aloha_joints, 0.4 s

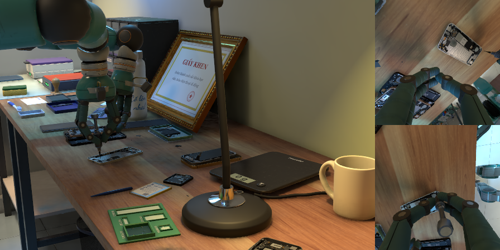R joints 112 57 -85 103 93 -79 -104, 500 -114 70, 0 0 -100, -100 8 0, 3, tips 0 -11 144, 12 8 146, -12 12 145. L joints 108 27 -70 47 -81 95 -95, 581 20 56, -28 -12 -95, -70 -65 29, 0, tips 0 4 145, 12 -4 146, -12 -5 146. Torso joints 383. Base. Camera 172 -1256 391, 43 87 -25, 90 -45 -2
[1.880, 0.467, -1.222, 0.813, -1.407, 1.656, -1.656, 0.00, 0.000, 0.004, 0.145, 0.012, -0.004, 0.146, -0.012, -0.005, 0.146, 1.953, 0.993, -1.476, 1.803, 1.623, -1.384, -1.823, 0.03, 0.000, -0.011, 0.144, 0.012, 0.008, 0.146, -0.012, 0.012, 0.145, 0.383, 0.000, 0.000, 0.000]

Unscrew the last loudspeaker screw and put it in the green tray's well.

[1.882, 0.468, -1.222, 0.816, -1.407, 1.656, -1.654, 0.00, 0.000, 0.003, 0.144, 0.012, -0.003, 0.146, -0.012, -0.004, 0.145, 1.969, 0.993, -1.493, 1.810, 1.633, -1.373, -0.986, 0.00, 0.000, 0.009, 0.135, 0.012, -0.002, 0.141, -0.012, -0.010, 0.134, 0.382, 0.000, 0.000, 0.000]
